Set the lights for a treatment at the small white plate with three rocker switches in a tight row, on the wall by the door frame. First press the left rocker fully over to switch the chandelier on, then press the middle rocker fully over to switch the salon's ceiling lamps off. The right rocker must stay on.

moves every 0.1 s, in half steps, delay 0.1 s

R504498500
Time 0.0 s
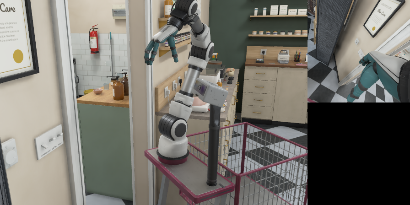C516 R510540538500600500411500455096t515488623i521606624m504606625r487607622e563539627

Rt507504501i500503499m500501500
Rt537527501i501509496m500509499r500504499
Rt557557487i503525486m500522495r499513495
Rt548581466i505530479m500538483r497528485
Rt508585454i504527478m500534480r496530480
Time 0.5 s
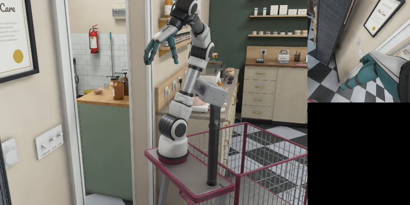C516 R510540538500600500411500455080t566528618i523622616m504624622r487616618e563539627

Rt485559465i503515485m501520484
Rt480530482i501505495m501508492r498509492
Rt489509495i501503497m500501499
Rt493498505i501494506m500476517r500488510
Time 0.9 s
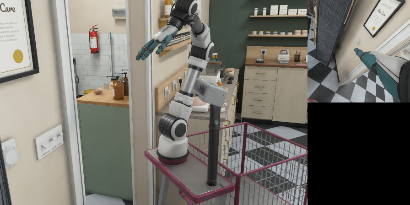C516 R510540538500600500411500455030t561601576i526639602m505652603r483643600e563539627

Rt492489513i502482514m500418518r503439521
Rt484483516i502475517m501394477r506402492
Rt476484512i502485510m501424442r506416449
Rt478491506i501493504m501473447r503461440
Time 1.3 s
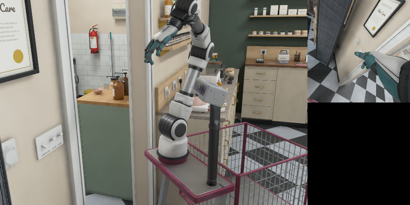C516 R510540538500600500411500455000t551585593i529619617m505550603r489556608e563539627

Rt487495501i500496502
Rt493493497i500494502m500500494
Rt502493498i500494502m500500498
Rt500497499e492498506
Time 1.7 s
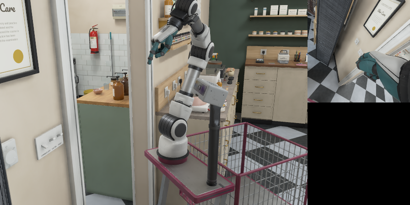C516 R510540538500600500411500455000t533582595i529612620m506540565r490538559e563539627

Rt500497499e476494514
Rt499498500e466492518
Re464492518
Re464492516
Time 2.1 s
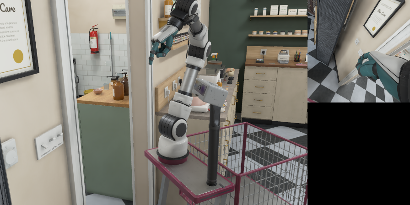C516 R510540538500600500411500455000t533578594i529610621m506540564r490538559e557538631

Re464492514
R494506496502500504500
R480520488504502508500e488496500
R462538477506504514500e494496494
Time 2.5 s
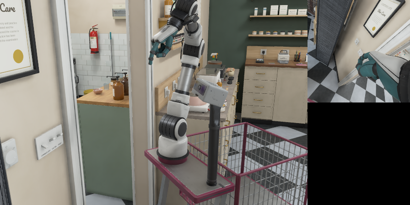C516 R509541537499600501411499455000t533578594i529610621m506540564r490538559e552536632

R446554471508504520500
R438562467508506522500
R436564465508506524500
R432566465510506524500
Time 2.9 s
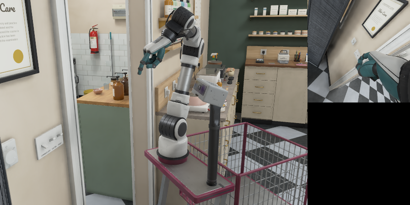C516 R496553531485599507410489459000t533578594i529609621m506540564r490538559e552535628

R432568465510506524500
R432566465508506524500
R430568465508504526500
R432566467510504526500e461486455
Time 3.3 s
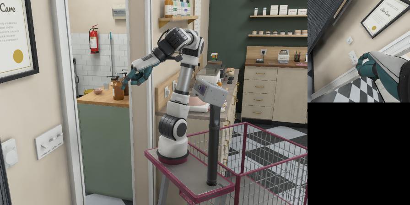C516 R480567524469594514411477461000t533578594i529609621m506540564r490538559e549533619

R430568467510506524500e447484449
R430568465508506524500
R430568465508506524500
R428568465508504524500
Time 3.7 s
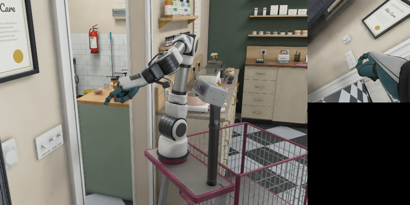C516 R465581517454586522414464463000t533578594i529609621m506540564r490538559e536530607

R428568467510504524500
R428568467510506524500
R426568467510506526500
R430566467508504524500
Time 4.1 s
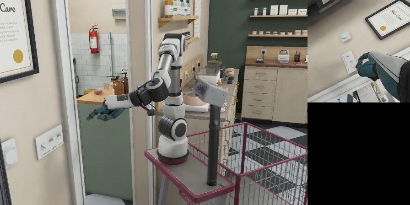C516 R448596510442575530420453463000t533578594i529609621m506540564r490538559e516531591

R436560471508504522500
R444552475508504520500
R454542481506504516500
R470526488504502510500
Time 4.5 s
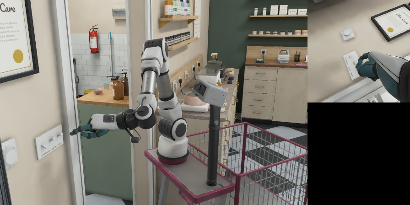C516 R434608504432564536427443463000t533578594i529609621m506540564r490538559e499537576

R488510496
hold
hold
hold
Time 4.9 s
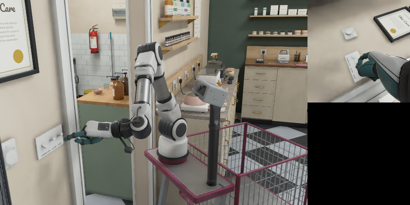C516 R431611503430561537428441463000t533578594i529609621m506540564r490538559e497538574

hold
R502496500
R504494502
hold
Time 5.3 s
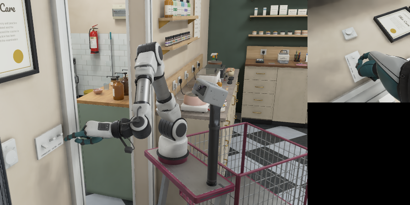C516 R431610503430561537428441462000t533578594i529609621m506540564r490538559e497538574

hold
hold
R484514492
R464530484
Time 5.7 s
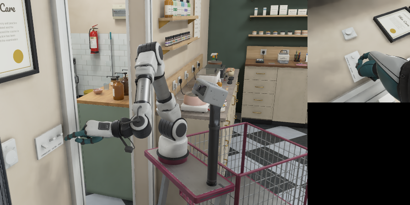C516 R431610503430561537428441463000t533578594i529609621m506540564r490538559e496539574

R456538479
R458536481
R464528486
R468522490
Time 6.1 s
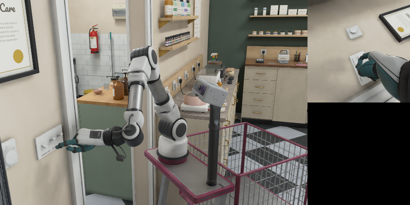C516 R422619499431561538428442463000t533578594i529609621m506540564r490538559e488544567

R468512498
R466502504
R478486504
R492472502
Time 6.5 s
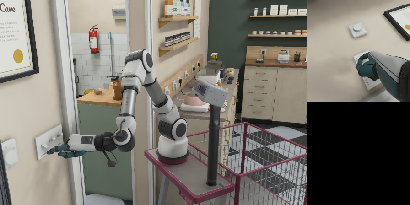C516 R415621499431561538428441463000t533578594i529609621m506540564r490538559e485545567

R502464500
R502464502
R500476502i498504499
hold
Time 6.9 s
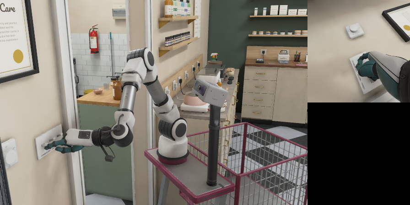C516 R415615499431561537428442462000t533578594i530607622m506540564r490538559e487543569

Ri498504499
R502494502i498505498
R504494502
R514492498498502502500i497506498
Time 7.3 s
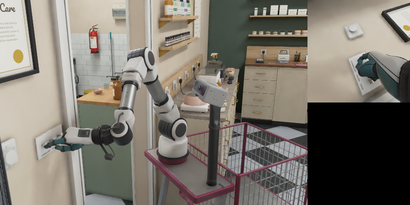C516 R414615498431561538428442462000t533578594i530606623m506540564r490538559e487543569

R524490496i497507497
R534484502
R538476515498500502500i498507497
R532468530
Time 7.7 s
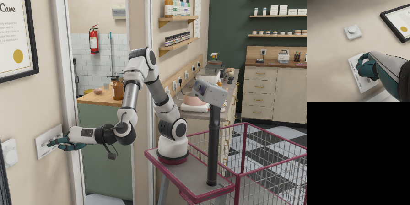C516 R419613499430561537428441463000t533578594i528612620m506540564r490538559e491541571

R519464544i501498501
R501470544i501496502
R488480536
R480494526i501498501
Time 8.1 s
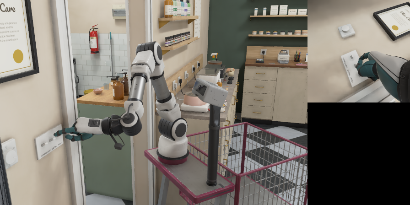C516 R422607507430561537429440463000t533578594i528611621m506540564r490538559e497537578

R482504514
R488516504
R496526502
R502532500
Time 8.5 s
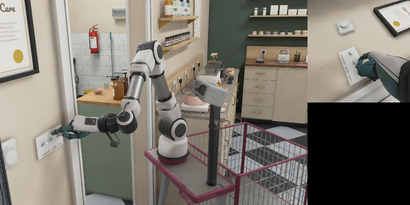C516 R418609509430561537428441463000t533578594i529610622m506540564r490538559e495538578

R504530500
R502520500
hold
hold
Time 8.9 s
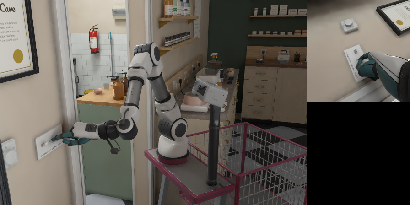C516 R418614509430561537429440463000t533578594i528612621m506540564r490538559e493539576

Ri501497501
R502498500
R512496498502500498500i501496501
R526492494502500496500i502496501
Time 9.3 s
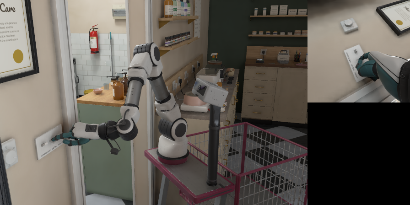C516 R418614509430561537429440463000t533578594i528612621m506540564r490538559e494539576

R548476493502500496500
R568458493i500499500
R584444495i499501500
R590440495i499502500
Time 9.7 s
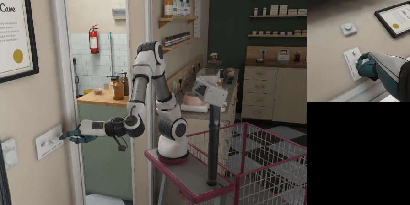C516 R429609508431562537428442462000t533578594i529608621m506540564r490538559e502536579

R588442495
R582446497
R566456497
R544470499
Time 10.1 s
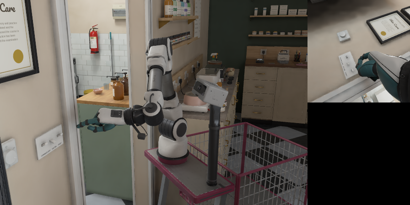C516 R447597507431562537428442462000t533578594i529610621m506540564r490538559e511533584

R522484498
hold
hold
hold
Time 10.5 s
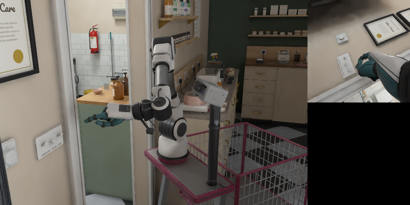C516 R451595507431562538428442462000t533578594i529610621m506540564r490538559e512533584

hold
hold
hold
hold
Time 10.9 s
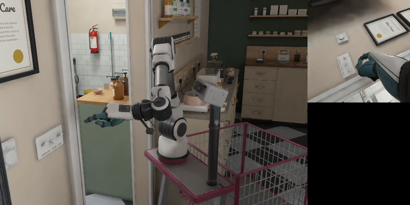C516 R451595507431562538428442463000t533578594i529610621m506540564r490538559e512533584

hold
hold
hold
hold
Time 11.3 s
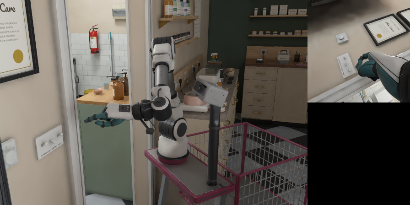C516 R451595507431562538428442463000t533578594i529610621m506540564r490538559e512533584

hold
hold
hold
hold
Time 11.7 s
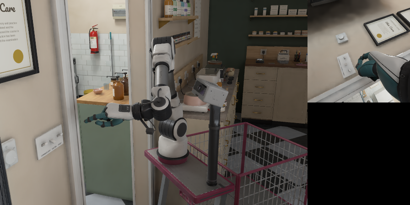C516 R451595507431562538428442463000t533578594i529610621m506540564r490538559e512533584

done
